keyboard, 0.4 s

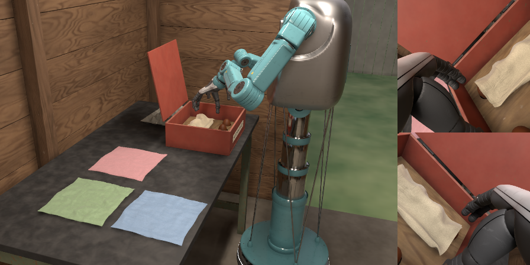R 107 625 1916, 0 100 0, -98 0 22, 84, tips 15 -3 125, 21 97 125, 4 96 125. L 47 625 1731, 0 100 -1, 92 0 -38, 84, tips 15 3 124, 21 -96 125, 4 -96 125. Base. Camera 1618, 1 39 92, 100 -1 0

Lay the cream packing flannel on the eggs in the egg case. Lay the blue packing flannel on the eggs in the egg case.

R> x1 B -1 64 -0.2
